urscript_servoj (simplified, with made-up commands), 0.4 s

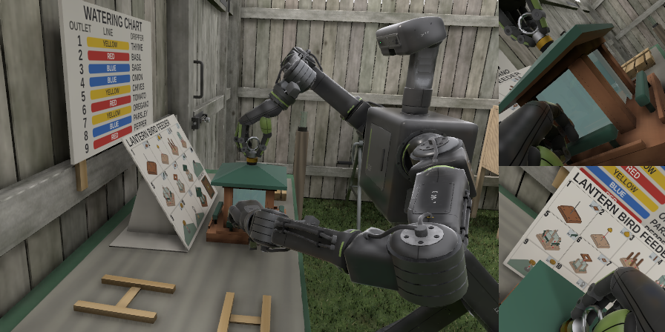R joints 127 19 -97 113 86 -84 96, 417 -1 1048, 1 1 -100, 100 -4 1, 16, tips 15 31 124, 21 61 126, 4 63 125, -12 56 122, -28 58 110. L joints 63 65 -81 115 139 -24 -71, 420 98 868, 17 -55 -82, -25 78 -57, 25, tips 16 -19 107, 16 -75 108, 6 -43 74, -10 -40 66, -21 -39 60. Torso joints 330. Base. Camera 415 971 1271, 1 -97 -26, -100 -2 4
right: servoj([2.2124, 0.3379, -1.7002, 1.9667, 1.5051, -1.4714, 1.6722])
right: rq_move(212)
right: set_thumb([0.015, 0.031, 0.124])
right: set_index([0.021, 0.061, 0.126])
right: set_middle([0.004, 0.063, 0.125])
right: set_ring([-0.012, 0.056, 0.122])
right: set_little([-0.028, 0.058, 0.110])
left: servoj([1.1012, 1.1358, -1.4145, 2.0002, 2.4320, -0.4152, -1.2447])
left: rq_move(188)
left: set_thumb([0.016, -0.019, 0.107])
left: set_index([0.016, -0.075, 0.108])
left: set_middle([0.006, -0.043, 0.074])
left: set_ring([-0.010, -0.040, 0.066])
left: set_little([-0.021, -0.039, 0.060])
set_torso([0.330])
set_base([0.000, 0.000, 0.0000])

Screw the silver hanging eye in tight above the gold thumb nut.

right: servoj([2.2714, 0.0621, -1.8113, 1.6676, 1.7865, -1.8022, 2.2951])
right: rq_move(252)
right: set_thumb([0.017, 0.045, 0.120])
right: set_index([0.020, 0.051, 0.123])
right: set_middle([0.004, 0.056, 0.123])
left: servoj([1.1002, 1.1291, -1.4357, 1.9904, 2.4118, -0.4127, -1.2403])
left: rq_move(228)
left: set_index([0.017, -0.065, 0.107])
left: set_middle([0.006, -0.044, 0.075])
set_base([0.000, 0.000, -0.0001])
